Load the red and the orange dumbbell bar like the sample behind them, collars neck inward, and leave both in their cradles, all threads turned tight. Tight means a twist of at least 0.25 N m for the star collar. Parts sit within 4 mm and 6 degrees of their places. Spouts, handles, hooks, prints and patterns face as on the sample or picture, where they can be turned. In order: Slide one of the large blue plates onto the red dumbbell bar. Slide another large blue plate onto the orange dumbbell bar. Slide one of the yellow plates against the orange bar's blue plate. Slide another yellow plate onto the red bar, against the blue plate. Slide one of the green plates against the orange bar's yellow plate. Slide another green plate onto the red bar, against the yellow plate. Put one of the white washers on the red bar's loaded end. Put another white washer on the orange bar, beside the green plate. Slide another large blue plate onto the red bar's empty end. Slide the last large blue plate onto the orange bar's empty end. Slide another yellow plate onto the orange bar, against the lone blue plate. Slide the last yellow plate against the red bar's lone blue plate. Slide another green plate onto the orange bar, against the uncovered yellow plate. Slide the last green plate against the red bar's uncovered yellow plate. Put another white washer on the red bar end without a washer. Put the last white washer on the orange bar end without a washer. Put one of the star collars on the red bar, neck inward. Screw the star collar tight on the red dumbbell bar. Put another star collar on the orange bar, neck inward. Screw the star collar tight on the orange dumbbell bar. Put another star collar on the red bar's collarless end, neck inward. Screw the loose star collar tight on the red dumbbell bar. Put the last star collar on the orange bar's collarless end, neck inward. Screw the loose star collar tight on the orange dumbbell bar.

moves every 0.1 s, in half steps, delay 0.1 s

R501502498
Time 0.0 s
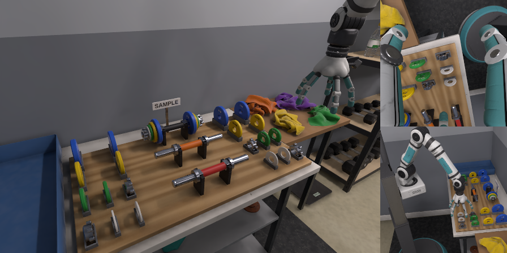C530 R617577430500600500435500424158t500410647i585472647m553573647r447573647l415472647e616438365

Ri502499499l498499499
Ri510497495l490497495
Ri519494489l481494489
Ri518494489l482494489
Ri516495489l484495489
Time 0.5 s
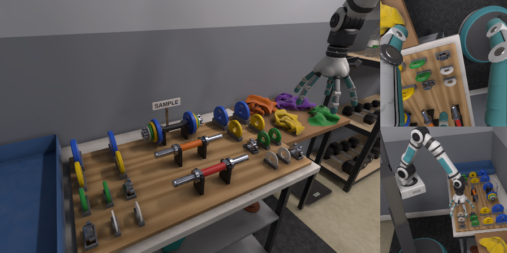C530 R617577430500600500435500424158t500410647i597468641m553573647r447573647l403468641e616438365

Ri512496490l488496490
hold
Ri505499496l495499496
Rt500496498m499499500r501499500
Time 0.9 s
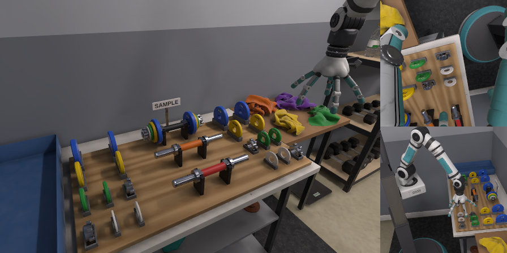C530 R617577430500600500435500424158t500410647i611464630m553573647r447573647l389464630e616438365

Rt500503500m496495501r504495501
Rt500509502i499500501m489484505r511484505l501500501
Rt500531508m489484505r511484505
Rt500531507m489484504r511484504
Rt500531504m488484502r512484502
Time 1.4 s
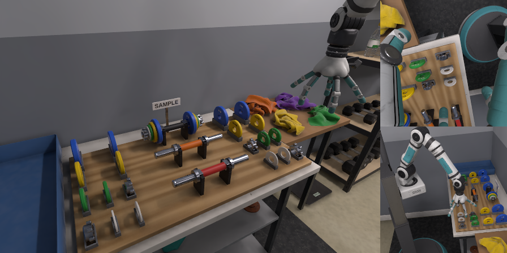C530 R617577430500600500435500424138t500420649i613464629m545561650r455561650l387464629e616438365

Rt500529500m488484501r512484501
Rt500523498m488484500r512484500
Rt500518497m488484499r512484499
Rt500514494m489484497r511484497
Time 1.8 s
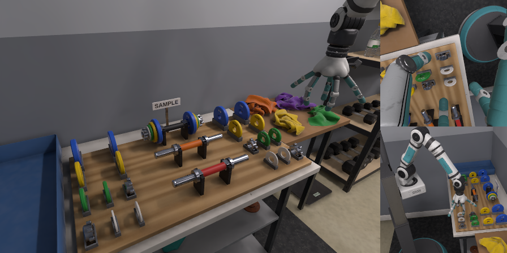C530 R617577430500600500435500424082t500459653i612464629m531543652r469543652l388464629e616438365

Rt500510495m489485496r511485496
Rm492489496r508489496
Rm494492497r506492497
Rm497496498r503496498
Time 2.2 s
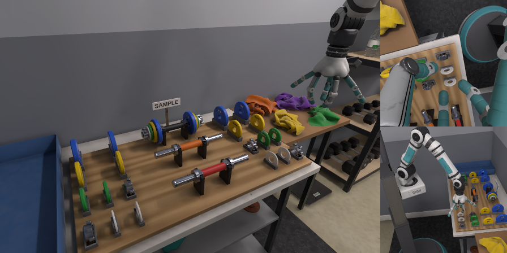C530 R617577430500600500435500424044t500473647i612464629m519525649r481525649l388464629e616438365

hold
hold
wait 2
R501502496 B500501499
B503508493
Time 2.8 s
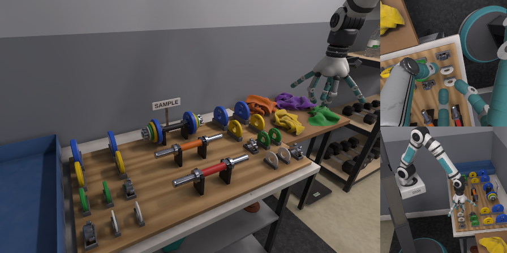C530 R617577430500600500435500424037t500473647i612464629m516521647r484521647l388464629e616438365

B507519481
B512531469
R493500496 B517542459
B521550451
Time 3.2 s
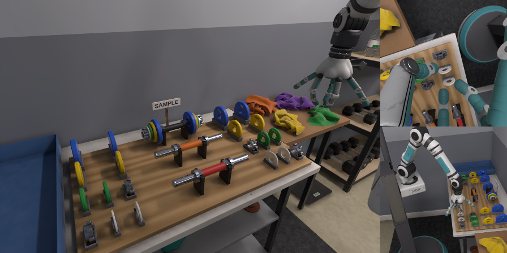C530 R617577425500600500429500429037t500473647i612464629m516521647r484521647l388464629e612438361

B523554446
B523556444
B523555444
B521551448
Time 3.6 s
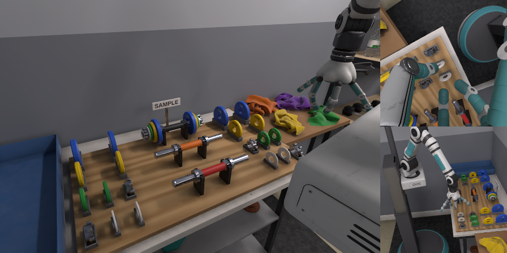C530 R612577414500600500419500442037t500473647i612464629m516521647r484521647l388464629e598438352

B518544455
B514535464
B510525474
B505513487
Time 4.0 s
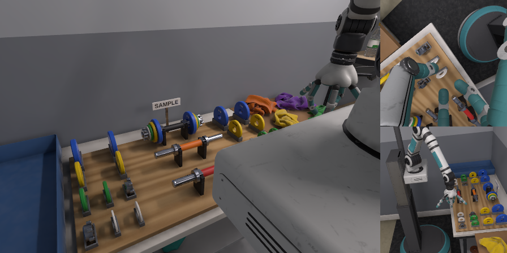C530 R608577406500600500412500453037t500473647i612464629m516521647r484521647l388464629e585438347

hold
hold
hold
hold
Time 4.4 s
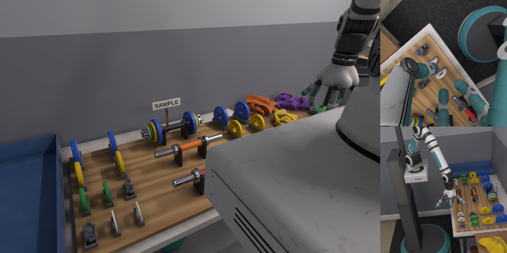C530 R608577406500600500411500454037t500473647i612464629m516521647r484521647l388464629e583438346

hold
hold
hold
hold
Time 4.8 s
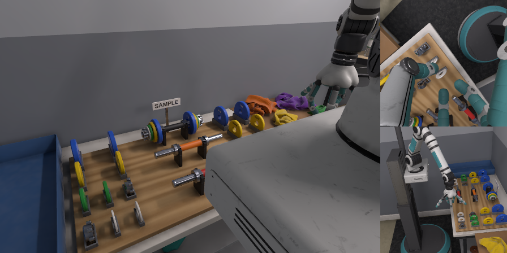C530 R608577406500600500411500454037t500473647i612464629m516521647r484521647l388464629e582438346

R501504498
R501512498e496506492
R501528498e497522491
R499542497e496534492
R499552497e499540497
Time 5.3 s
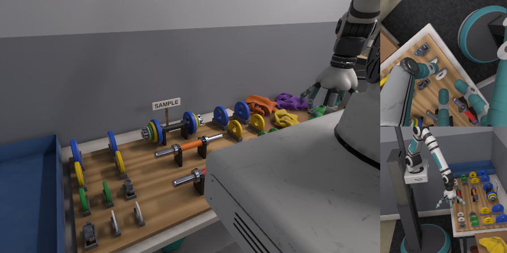C530 R608580406500600500411500454037t500473647i612464629m516521647r484521647l388464629e583441346

R501550498e499538497
R500544500e498536493
R500540500e497534491
R499534497e494532486
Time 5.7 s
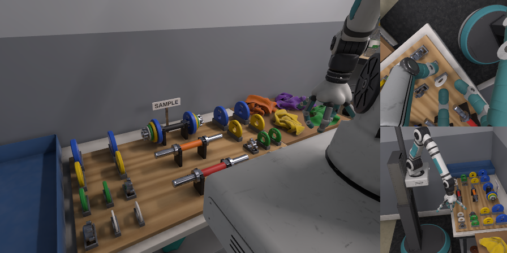C530 R608591406500600500411500454037t500473647i612464629m516521647r484521647l388464629e583451347

R501518498e493520483
hold
hold
hold
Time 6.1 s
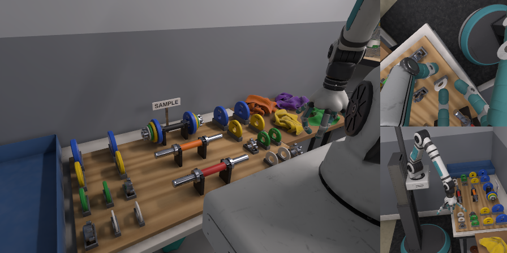C530 R608595406500600500411500454037t500473647i612464630m516521647r484521647l388464630e582457346

hold
R489500509500506500500i501500500l499500500
R478500523500516500500
R462500543500532500500
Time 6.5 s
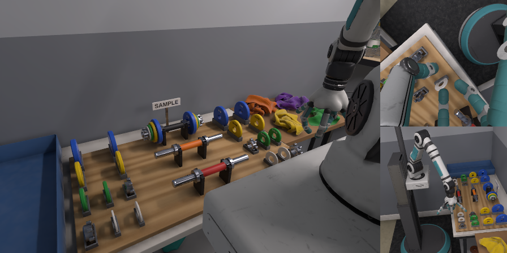C530 R607595407500600500410500456037t500473647i613463629m516521647r484521647l387463629e582457346

R448500559500546500500
R439500569500562500500
R435500574502574501500
R438500573502580501500i502499498l498499498
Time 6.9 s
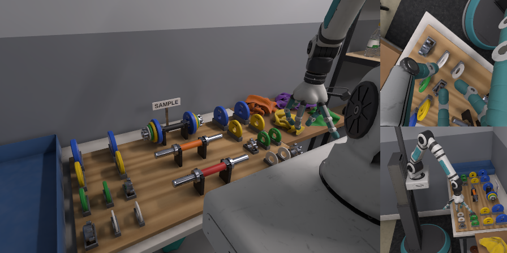C530 R597595419500600499401500488037t500473647i611464631m516521647r484521647l389464631e578460352

R441502570502584501500
R441502568501586503500
R442500566501588503500
R444500564502588501500
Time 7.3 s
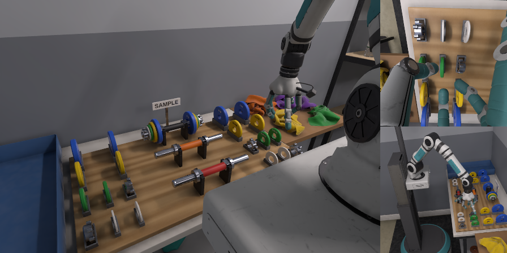C530 R583595435500600500413500549037t500473647i613463629m516521647r484521647l387463629e572465361

R445502563502588501500
R445502563501588503500
R444500564501588503500
R444500564501588503500
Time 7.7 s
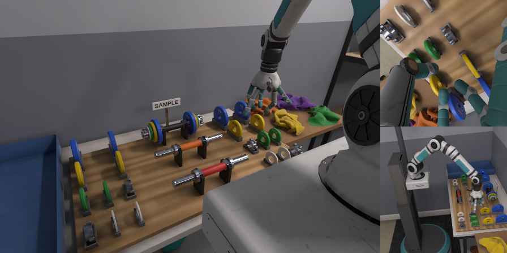C530 R571595450500600500463499593037t500473647i613463629m516521647r484521647l387463629e567472369

R442502564500588500500
R441504568500590500500
R438506571501588503500
R438510573501584503500
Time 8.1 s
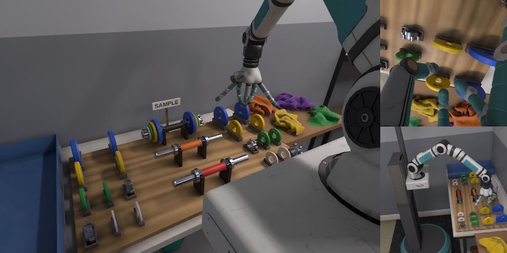C530 R558595466500600500530500596037t500473647i613463629m516521647r484521647l387463629e561483377

R438514573502578501500
R442520564502564501500
R451526556501552503500
R467530540503538503500
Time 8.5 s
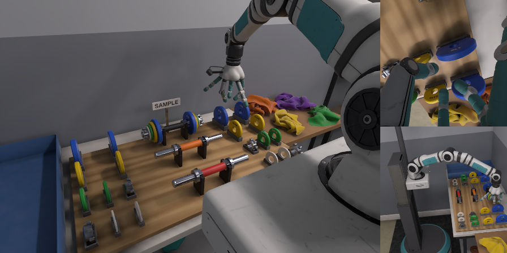C530 R544598481500600500577500564037t500473647i613463629m516521647r484521647l387463629e555502386

R483532520502522501500
R494522506502510501500
hold
hold
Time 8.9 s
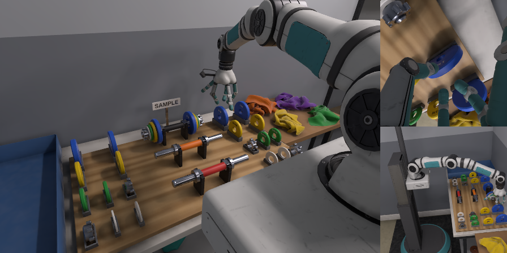C530 R539604487499600501588500547037t500473647i613463629m516521647r484521647l387463629e553515389

hold
R503506499t500501500m499499500r501499500
R503524497t500504500m497496500r503496500
R503542497t500505500m497495500r503495500
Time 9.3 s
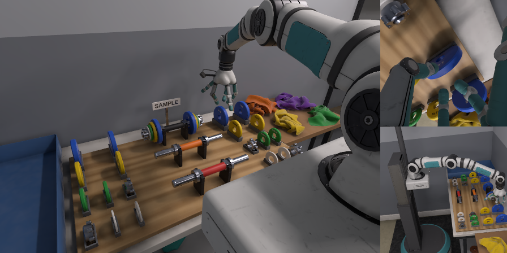C530 R539604488499600501588500547037t500474647i613463629m516521647r484521647l387463629e553515389

R503546497t500505500m496495500r504495500
R503542497t500505500m496495500r504495500
R501528496t500505500m496495500r504495500
R501516498t500505500m496495500r504495500
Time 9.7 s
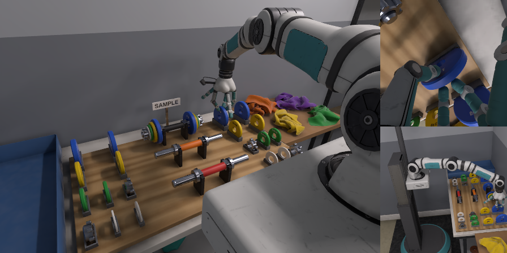C530 R540614487499600501588500547025t500479647i613463629m512516647r488516647l387463629e553521390

R501508498t500506499m496495499r504495499
Rt500500499m496495499r504495499
Rt500507497i499500501m497495497r503495497l501500501
Rt500519489i497501503m491486490r509486490l503501503
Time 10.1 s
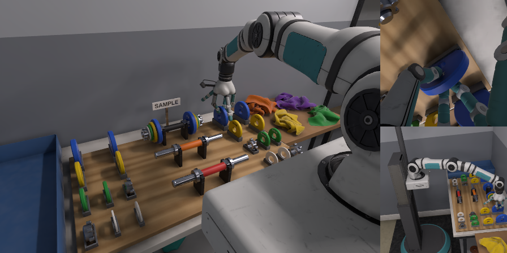C530 R540616487499600501588500547015t500482647i613463629m508512648r492512648l387463629e553522390

R501500498t500530479i494502505m486479482r514479482l506502505
Rt500532476i492503507m485477480r515477480l508503507
hold
Ri494502505m487477481l506502505
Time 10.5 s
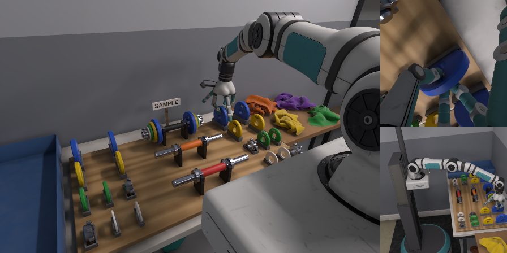C530 R540616487499600501588500547011t500484646i607465634m506511646r494511646l393465634e553522390

Ri494502505r513477481l506502505
Ri494502504l506502504
hold
hold
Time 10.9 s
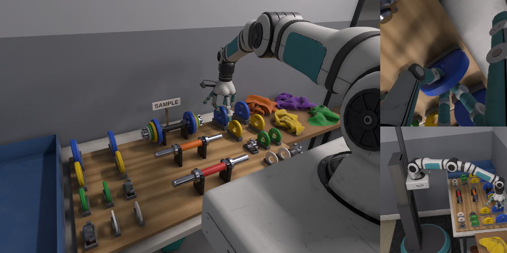C530 R540616487499600501588500547011t500484646i599468640m506511646r494511646l401468640e553522390

Ri496501502m488476481r513476481l504501502
Ri495502503l505502503
hold
Ri495501503r512476481l505501503
hold
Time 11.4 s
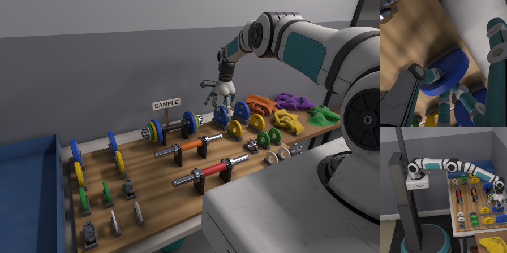C530 R540616487499600501588500547011t500484646i594470643m506511646r494511646l406470643e553522390

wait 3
R501494498
Rm489475481
hold
Rr511475481
hold
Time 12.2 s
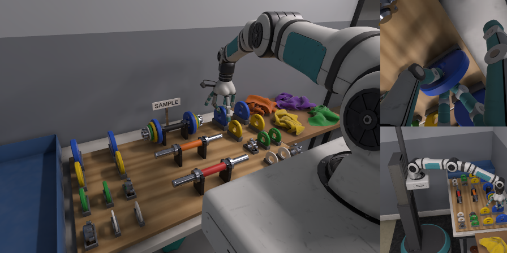C530 R540616487499600501588500547011t500484646i591470645m506511646r493510646l409470645e553522390

hold
R501492498
R501488498m490475482
R501474498
R501460496
R502446494
R502432488
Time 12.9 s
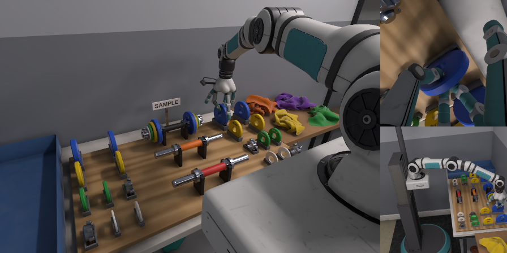C530 R540612487499600501588500547011t500484646i591470645m506510646r493510646l409470645e553519390

R505422470
R510422447t500531476m491475481r510475481
R517436426
R518452414
